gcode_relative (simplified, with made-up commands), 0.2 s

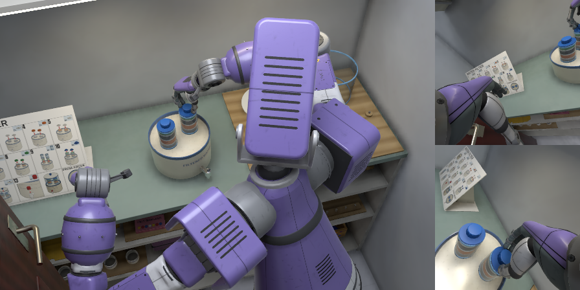R 548 -149 233, 0 -1 -100, 99 15 0, 36, tips 15 22 125, 24 72 125, 6 72 125, -10 40 66. L 426 265 280, 0 1 -100, -100 10 0, 96, tips 15 13 123, 21 -106 124, 4 -106 125, -13 -107 122. Base. Camera -299 445 1307, 48 -40 -78, -67 -74 -3

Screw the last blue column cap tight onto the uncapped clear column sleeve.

T1 G91 G1 X-0.4 Y0.0 Z0.0 A0.1 B0.1 C0.6 S35.7
